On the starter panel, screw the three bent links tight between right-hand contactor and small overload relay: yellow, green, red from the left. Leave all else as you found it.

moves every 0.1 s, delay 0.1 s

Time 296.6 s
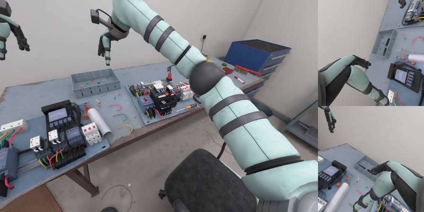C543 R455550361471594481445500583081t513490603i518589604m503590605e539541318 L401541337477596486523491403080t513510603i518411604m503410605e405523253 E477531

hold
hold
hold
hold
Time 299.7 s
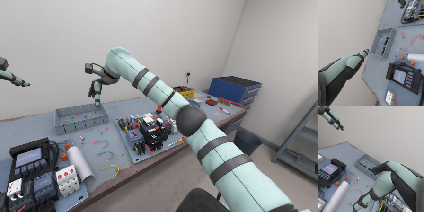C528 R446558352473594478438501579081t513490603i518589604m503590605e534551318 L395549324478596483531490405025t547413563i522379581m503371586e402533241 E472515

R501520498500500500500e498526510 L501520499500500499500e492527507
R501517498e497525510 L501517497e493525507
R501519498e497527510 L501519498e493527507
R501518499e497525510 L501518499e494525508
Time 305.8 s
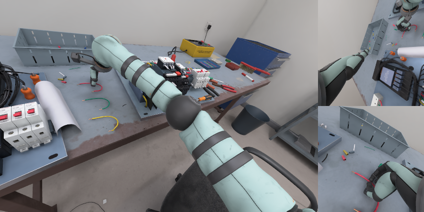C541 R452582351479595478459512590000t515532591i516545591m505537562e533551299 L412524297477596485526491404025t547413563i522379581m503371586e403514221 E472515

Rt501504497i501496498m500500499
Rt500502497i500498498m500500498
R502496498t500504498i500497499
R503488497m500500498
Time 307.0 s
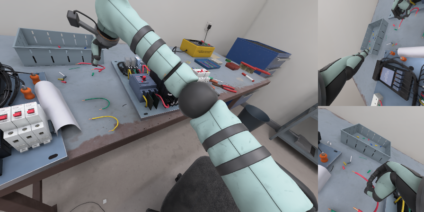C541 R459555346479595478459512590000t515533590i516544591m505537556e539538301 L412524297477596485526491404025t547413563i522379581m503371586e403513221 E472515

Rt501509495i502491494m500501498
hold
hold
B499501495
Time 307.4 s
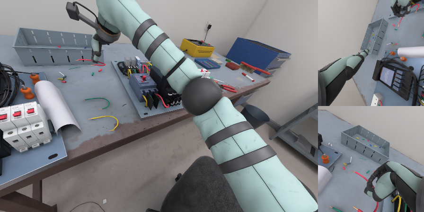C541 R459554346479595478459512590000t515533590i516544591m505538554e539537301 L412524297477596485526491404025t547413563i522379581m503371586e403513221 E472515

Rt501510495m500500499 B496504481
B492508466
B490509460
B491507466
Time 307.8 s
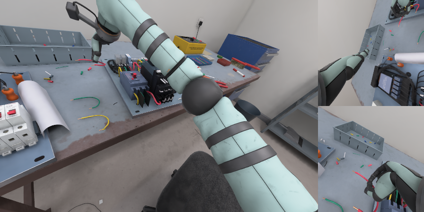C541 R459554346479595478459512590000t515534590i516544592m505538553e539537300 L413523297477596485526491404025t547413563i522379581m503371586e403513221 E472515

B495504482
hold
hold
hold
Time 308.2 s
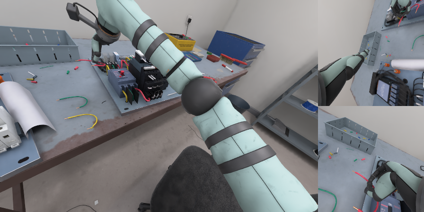C541 R459555346480595478459512590000t515534590i516544592m505538553e539538301 L412524297477596485526491404025t547413563i522379581m503371586e403514221 E472515

hold
hold
hold
hold
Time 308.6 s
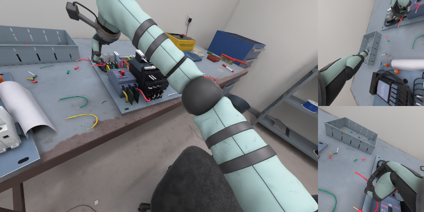C541 R459554346479595478459512590000t515534590i516544592m505538553e539537301 L412524297477596485526491404025t547413563i522379581m503371586e403513221 E472515

R524491484502509501500
R547484469504518502500
R557482463504521502500t502510494i503489492m500500499
R557482463503522502500t502512492i503487490
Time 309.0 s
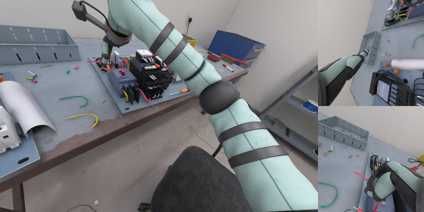C541 R475550336473596488479506598000t515534590i516544592m505538553e559536304 L412523297477596485526491404025t547413563i522379581m503371586e402513221 E472515

R558485469503523501500t503514491i504485489
R560487478503524501500t503516489i504484487
R562491494503526501500t503518487i505482485
R564494508504526501500t503520486i505481483
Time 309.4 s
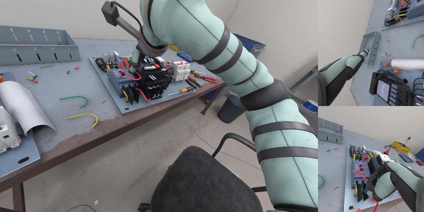C541 R500545328469595505515500599000t515534590i516544592m505538552e582527301 L412524297477596485526491404025t547413563i522379581m503371586e402514221 E472515

R563497518504526501500
R560500524504525501500
R556504527504525501500
R551510529504525501500
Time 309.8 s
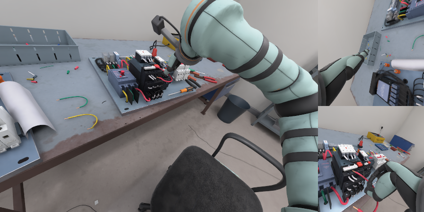C541 R526546338471593522550495586000t515534590i516544592m505538552e598525294 L412524297477596485526491404025t547413563i522379581m503371586e402514221 E472515

R543518531504523501500
R535525533505521501500
R529529534505520501500
R524530532504518501500
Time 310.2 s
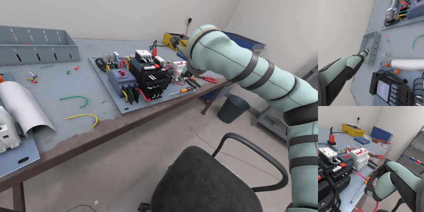C541 R542556353478591536575492566000t515534590i516544592m505538552e602530292 L412524297477596485526491404025t547413563i522379581m503371586e402514221 E472515

R513526528503513501500
R503519523502508500500
R495514518501504500500
R492510514501502500500
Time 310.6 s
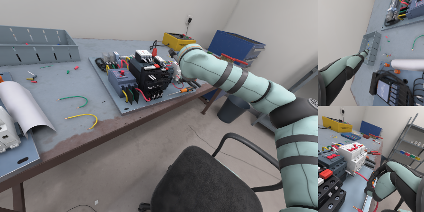C541 R544566364483590541583491555000t515534590i516544592m505538552e597534296 L412524297477596485526491404025t547413563i522379581m503371586e402514221 E472515

R494505508
Rt503518488i505482484
Rt502514491i504485487
Rt501510494i503488491m500501499
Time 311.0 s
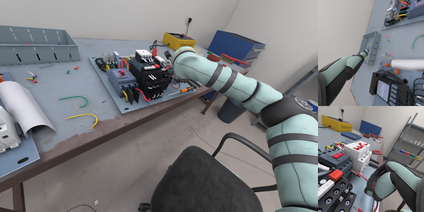C541 R543568366483589541584491554000t515534590i516544592m505538552e595536297 L412524297477596485526491404025t547413563i522379581m503371586e402513221 E472515

Rt501509495i502489492
hold
Rt501509496m500500501
R499497499
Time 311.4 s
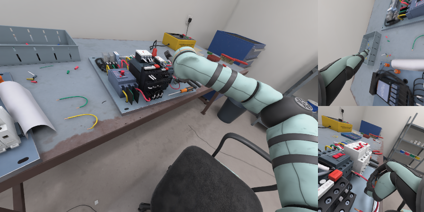C541 R543568367483589541584491554000t515533591i517544592m505539552e595536297 L412524297477596485526491404025t547413563i522379581m503371586e402514221 E472515

hold
hold
hold
R499498499502499500500t501511493i501492496
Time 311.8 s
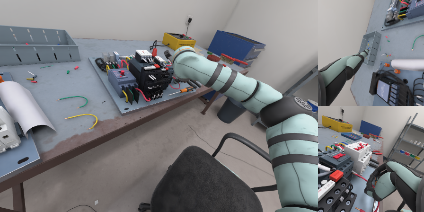C541 R543568367483589541584491554000t515534591i517542590m505538553e595536297 L412524297477596485526491404025t547413563i522379581m503371586e402513221 E472515

R498498499504498499500t502513492i502490494
Rt502515490i502488491
R499498499t503516489i503486489
Rt504518487i504484487
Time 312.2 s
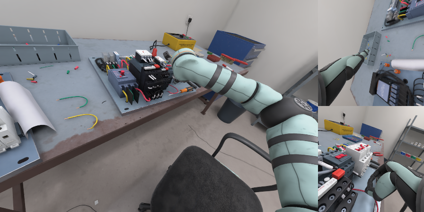C541 R542567367483588544583488555000t514535590i516542591m505538553e595536297 L412524297477596485526491404025t547413563i522379581m503371586e402513221 E472515

Rt504520485i504483485
R500498498499500500500
R501500498494498500500t503513489i503489490m500499502
R501502499488495500500t501500497i500501498m500499503
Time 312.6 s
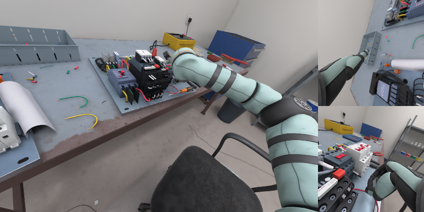C541 R542568367483590540582490556000t514536590i516542591m505538553e595536297 L412524297477596485526491404025t547413563i522379581m503371586e402513221 E472515

R500503499486493500500t500490500i499511501m500499508
R500503499486493500500t500488501i499512502m500499505
R500503499485494499500t500491501i499510502m500500503
R500503499486494499500t500496501m500500503
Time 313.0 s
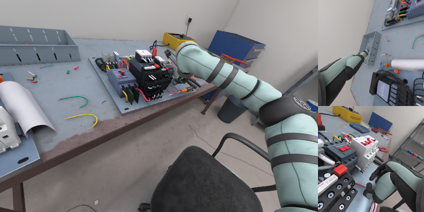C541 R542570366480596518576504565007t514526590i515553592m505537559e593536298 L412524297477596485526491404025t547413563i522379581m503371586e402514221 E472515

R500503498488495500500i499501500m500500503
R500504498491496500500i500499500
R500505499t500501500
R499505499i500499500
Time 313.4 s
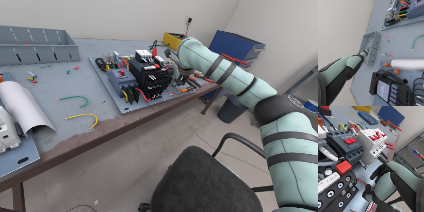C541 R542573366480598503572512568008t514525590i515554592m505537562e591536299 L412524297477596485526491404025t547413563i522379581m503371586e402513221 E472515

R498505499
R499505499500500500500
R499502499t500501500i500499500
hold
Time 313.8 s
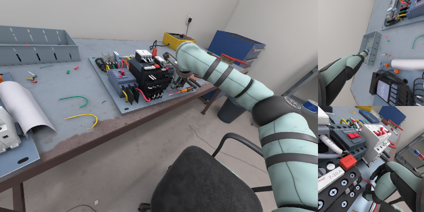C541 R541576366480598503572512568007t514526590i515553592m505537562e591537299 L412524297477596485526491404025t547413563i522379581m503371586e402513221 E472515

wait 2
Rt500503500i500495500
hold
Rt500503500i500495500
Rt500503500i501495500
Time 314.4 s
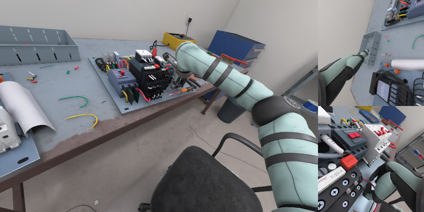C541 R541576366480598503572512568002t514529590i515549592m505537562e591537299 L412524297477596485526491404025t547413563i522379581m503371586e402513221 E472515

Ri501495500
Rt500503500i501495499
Rt500503500
Rt500504500
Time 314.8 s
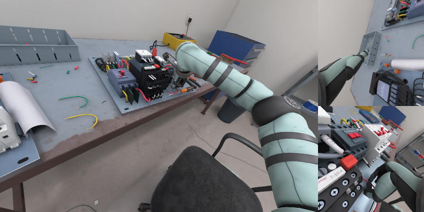C541 R541576366480598503572512568000t514531591i516544592m505537562e591537299 L412524297477596485526491404025t547413563i522379581m503371586e402513221 E472515

Rt501503498i501496498
Rt502511493i502488492m500500498
Rt503518487i504482485m500500497
Rt503520485i504481483
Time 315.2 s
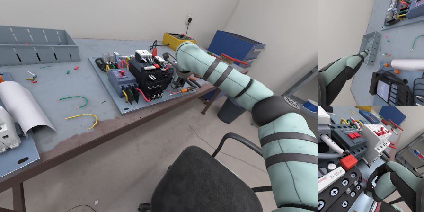C541 R541576366480598503572512568000t515532591i517543592m505537561e591537299 L412524297477596485526491404025t547413563i522379581m503371586e402514221 E472515

Rt504521484i505480482m500500497
Rt503518488i504482486
Rt503515490i504485488m500500497
hold
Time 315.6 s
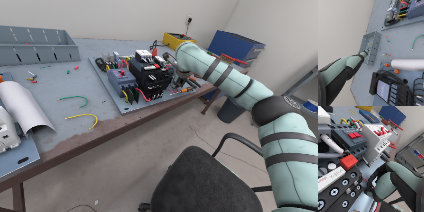C541 R541576366480598503572512568000t514532591i516543592m506537557e591537299 L412524297477596485526491404025t547413563i522379581m503371586e402514221 E472515

Rm500500497
R501495498
R502490497501501501500
R502487497504503504500m500501498
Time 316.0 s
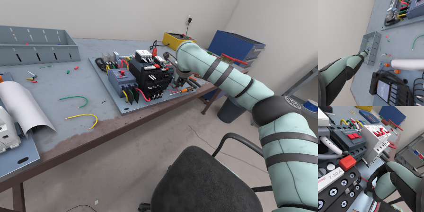C541 R542574365480598504572512568000t514532591i516543592m506537555e592537299 L412524297477596485526491404025t547413563i522379581m503371586e402513221 E472515

R502488497509505508500
R503490497513507511500
R503490498514508512500
R502491498514508513500t503516489i504484487
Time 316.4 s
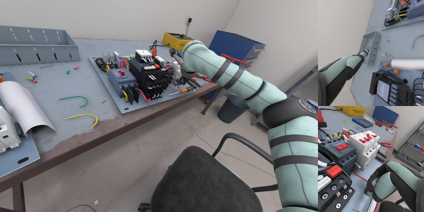C541 R542570365467591523577512563000t514532591i516543592m506538553e599536296 L412524297477596485526491404025t547413563i522379581m503371586e402514221 E472515

R501492498514508513500
R501494498510506510500
hold
R500497499501501501500
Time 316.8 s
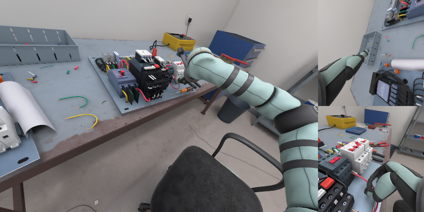C541 R542568366457582539580514558000t514532591i516543592m506538553e604536293 L412524297477596485526491404025t547413563i522379581m503371586e402514221 E472515

hold
hold
R499498500502500496500
R499498501504501492500
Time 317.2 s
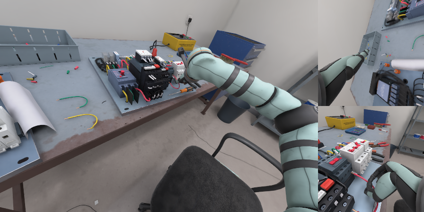C541 R542567366459582540581512558000t514532591i516543592m506538553e603536293 L412524297477596485526491404025t547413563i522379581m503371586e402514221 E472515

R499498501504501490500
R498498500504501491500
R499498500503501494500
R500498499
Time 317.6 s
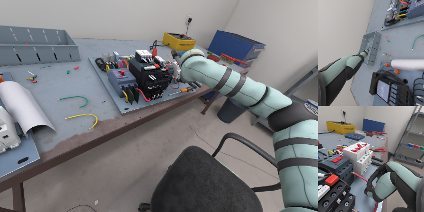C541 R542567367470584545582499557000t514532591i516543592m506538553e600537295 L412524297477596485526491404025t547413563i522379581m503371586e402513221 E472515

hold
hold
R499498499500499501500
R499499499500499502500
R500499498500499502500
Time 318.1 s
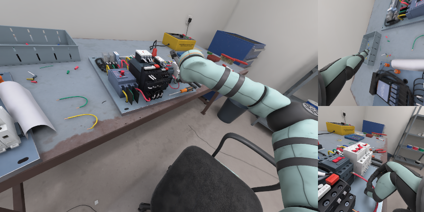C541 R542567367469584545582499557000t514532591i516543592m506538553e600537295 L412524297477596485526491404025t547413563i522379581m503371586e402514221 E472515

R500498498
hold
hold
hold
R501498499500501499500
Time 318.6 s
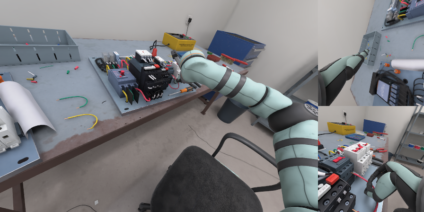C541 R542568367468583545582500558000t514532591i516543592m506538553e601537295 L412524297477596485526491404025t547413563i522379581m503371586e402514221 E472515

hold
hold
hold
R499498499500499500500
hold
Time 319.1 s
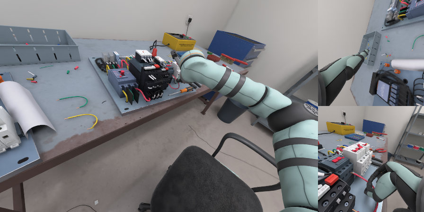C541 R542568367469584545582500557000t514532591i516543592m506538553e601537295 L412524297477596485526491404025t547413563i522379581m503371586e402514221 E472515

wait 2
R499497499
R498497501
R498498502500500502500
R498498502499500503500
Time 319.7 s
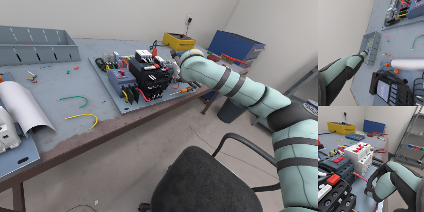C541 R541567368468584545582500558000t514532591i516543592m506538553e600537295 L412524297477596485526491404025t547413563i522379581m503371586e402514221 E472515

R498498502498500503500
R497498502498500504500
R498498503498500503500
R498498502
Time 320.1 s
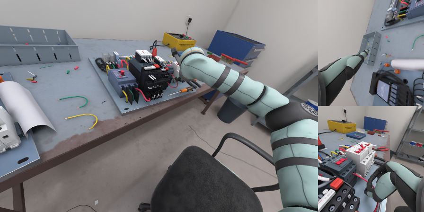C541 R540567369464583542582506558000t514532591i516543592m506538553e599537296 L412524297477596485526491404025t547413563i522379581m503371586e402514221 E472515

R498498501
hold
Rt503517489i505483485
hold
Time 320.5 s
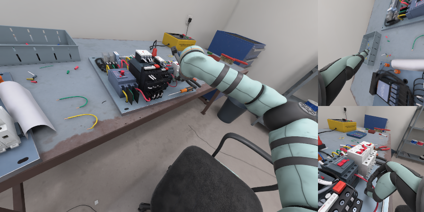C541 R540567370464583542581507558000t514532591i516543592m506538553e598537296 L412524297477596485526491404025t547413563i522379581m503371586e402513221 E472515

hold
L526503501502502497500
L551508505503504493500
L560510506503505492500
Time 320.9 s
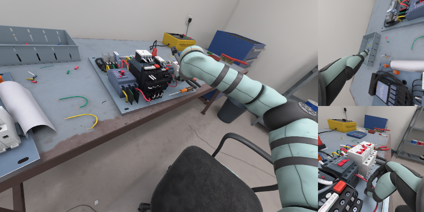C541 R540567370464583542581507558000t514532591i516543592m506538553e599537296 L420525298480597487524492403025t547413563i522379581m503371586e404513223 E472515

L561511506503505491500
L560511506504505491500
L560510505504505491500
L560511505503505492500
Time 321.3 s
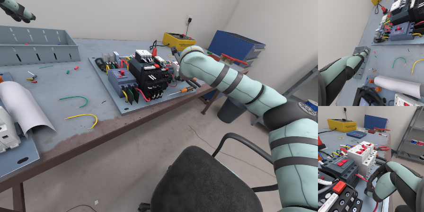C541 R540567370464583542581507558000t514532591i516543592m506538553e598537296 L447530301491599493516494401025t547413563i522379581m503371586e410514230 E472515

L560513504502506492500
R500498499 L559516503501506493500
L558518502500506495500
L558520501499506496500
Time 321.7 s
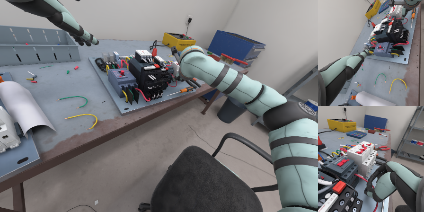C541 R540567370464583542581507558000t514532591i516543592m506538553e598537296 L473537304500600495507495400025t547413563i522379581m503371586e420515239 E472515

L557521500499507496500e530516524
L556521500499507496500e533519524
L555522501499506496500e535517521
L551523505500506496500
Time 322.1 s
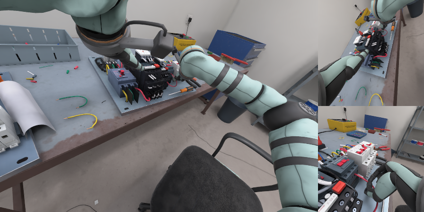C541 R540567370464583542581507558000t514532591i516543592m506538553e598537296 L499547304505600492497493400025t547413563i522379581m503371586e435520249 E472515

Rt503518488i505482484 L546526509502506496500
L539528514504506495500
L533528518505506494500
L529528521506505494500
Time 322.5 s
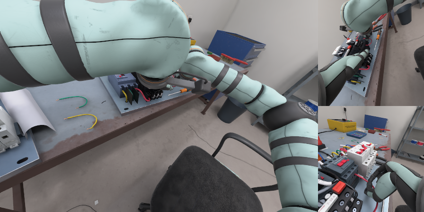C541 R540567370464583542581507558000t514532591i516543592m506538553e598537296 L518560310510599494487496401025t547413563i522379581m503371586e447531255 E472515

L526528521507505494500
L519525520509504494500
L512522520511503495500
L506519519512502495500
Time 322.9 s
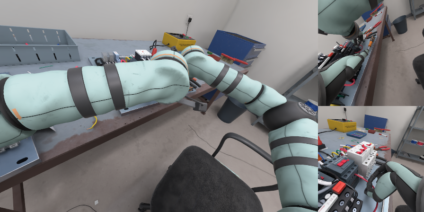C541 R540567370464583542581507558000t514532591i516543592m506538553e598537296 L529571319518598504481507402025t547413563i522379581m503371586e453542257 E472515

L503516519512502496500
L501514518511502497500
L501512516510501497500
L501507513507500498500
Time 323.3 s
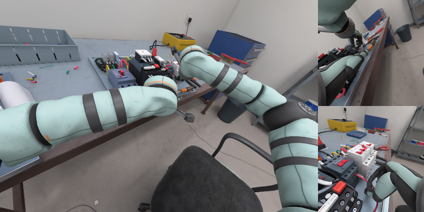C541 R540567370464583542581507558000t514532591i516543592m506538553e598537296 L531579328523595519478524405025t547413563i522379581m503371586e454550257 E472515

L502502511503500499500
L502500510
L501498509
L501496507
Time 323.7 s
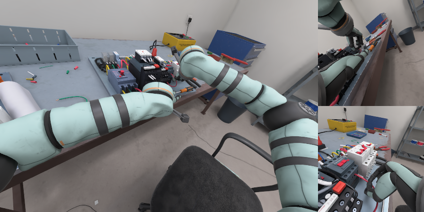C541 R540567370464583542581507558000t514532591i516543592m506538553e598537296 L533581334525594522478528406025t547413563i522379581m503371586e458551257 E472515

L501494504
hold
L499497499
hold
